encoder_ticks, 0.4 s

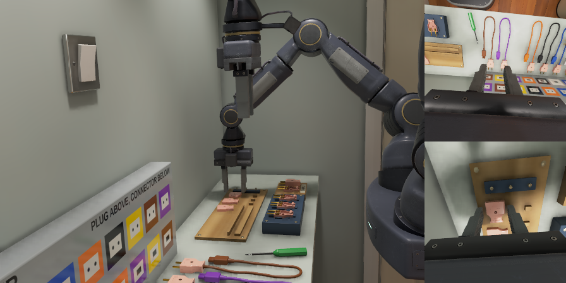R joints -7 48 -13 85 -14 48 98, 544 -216 34, 0 0 -100, -100 0 0, 43. L joints -15 7 -9 87 -19 88 7, 413 269 326, -1 0 -100, 0 100 0, 30. Torso joints 514. Base. Camera 269 1054 417, 25 -95 -18, -97 -25 -5
1966,2600,1899,3010,1890,2592,3160,43,1879,2131,1942,3042,1836,3047,2124,30,514,0,0,2048

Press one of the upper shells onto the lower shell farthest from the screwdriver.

1968,2610,1899,3010,1890,2580,3159,43,1879,2132,1941,3042,1836,3047,2124,30,514,0,0,2048
